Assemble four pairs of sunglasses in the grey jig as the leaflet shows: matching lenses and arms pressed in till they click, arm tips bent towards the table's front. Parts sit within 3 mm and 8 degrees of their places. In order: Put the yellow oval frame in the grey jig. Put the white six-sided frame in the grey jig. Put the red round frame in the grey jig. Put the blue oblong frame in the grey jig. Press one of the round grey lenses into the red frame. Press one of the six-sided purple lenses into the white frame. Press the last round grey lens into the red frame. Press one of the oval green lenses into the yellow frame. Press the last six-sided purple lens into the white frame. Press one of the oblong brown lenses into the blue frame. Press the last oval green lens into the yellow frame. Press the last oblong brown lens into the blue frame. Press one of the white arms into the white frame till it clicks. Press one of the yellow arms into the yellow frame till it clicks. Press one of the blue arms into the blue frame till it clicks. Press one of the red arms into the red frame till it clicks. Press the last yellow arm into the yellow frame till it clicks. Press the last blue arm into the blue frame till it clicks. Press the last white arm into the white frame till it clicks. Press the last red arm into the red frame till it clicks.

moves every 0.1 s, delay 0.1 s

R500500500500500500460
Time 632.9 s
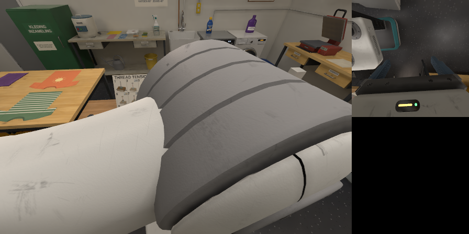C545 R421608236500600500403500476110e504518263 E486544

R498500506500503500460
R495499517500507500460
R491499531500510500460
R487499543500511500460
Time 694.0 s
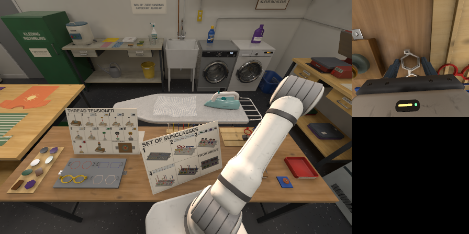C545 R617693364500600500501500600059e582556328 E486544

R500477500500526500500
R500479500500530500500
R501478500500530500500
R502479500500531500500
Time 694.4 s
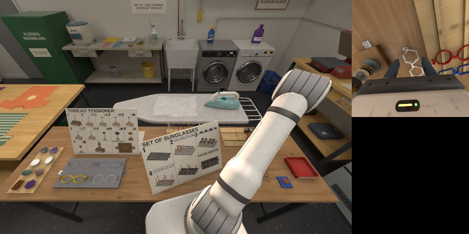C545 R617683365500600500530500595059e578550325 E486544

R505481500500531500500
R509490500499531500500
R513500500500531500500
R513510500500531500500
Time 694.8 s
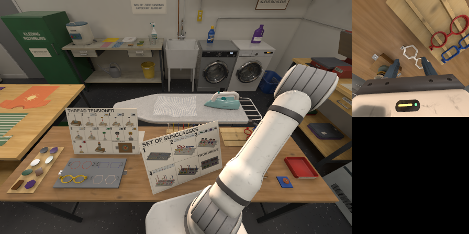C545 R619676365500600500569500573059e577546322 E486544

R512513500500531500500
R510514500500530500500
R508514500500530500500
R507513500500531500500
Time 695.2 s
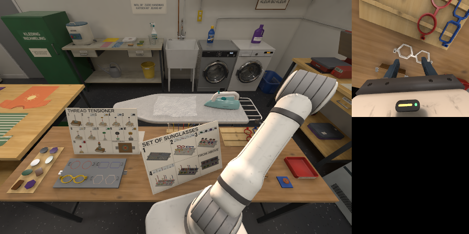C545 R624680364500600500593500536059e581551323 E486544

R506512500500528500500
R505515499500517500500
R504515500
R503510500
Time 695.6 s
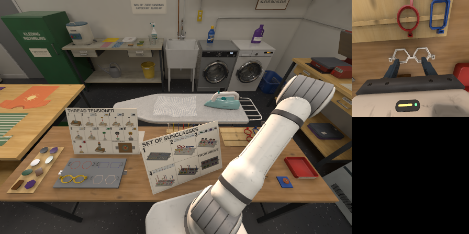C545 R627686364500600500600500500059e584555325 E486544

hold
hold
R499499500
hold
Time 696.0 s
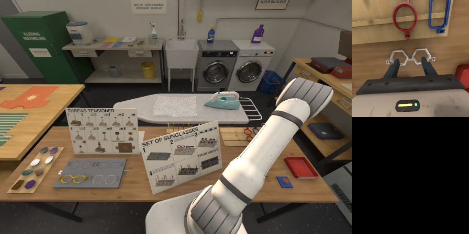C545 R627689364500600500600500500059e585557326 E486544

hold
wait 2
R499507500
R499515500
R500517500
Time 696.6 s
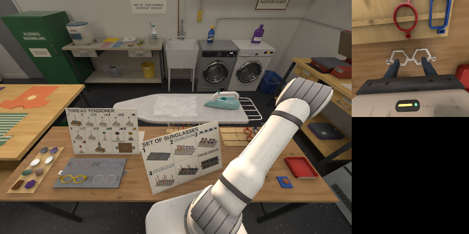C545 R627689365500600500600500500059e586557326 E486544

R500513500
R500507499
hold
hold
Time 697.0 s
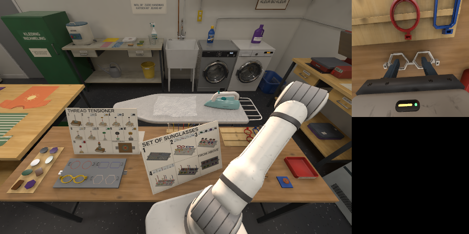C545 R627695364500600500600500500059e587561328 E486544

hold
R500499500500501500460
R500500500500501500460
R500500500500500500460
hold
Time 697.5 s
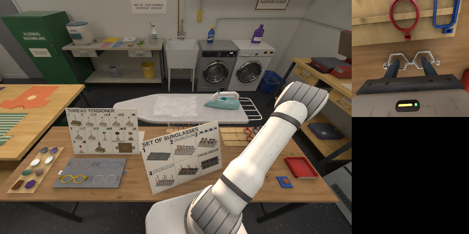C545 R627695364500600500600500499059e587561328 E486544

R500499500500500500460
R500500500500500500460
R500500500
hold
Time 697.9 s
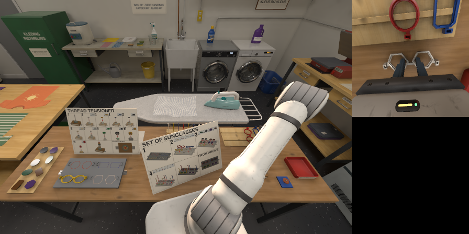C545 R627695364500600500600500499028e587561328 E486544

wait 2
R500492500
R498481500500499500500
R486469498500493500500
R472461495500486500500
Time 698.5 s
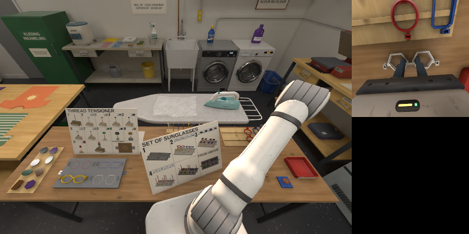C545 R627692364500600500600500500027e586559326 E486544

R462459493500482500500
R459460492500482500500
R458461492499482500500
R458461493499482501500
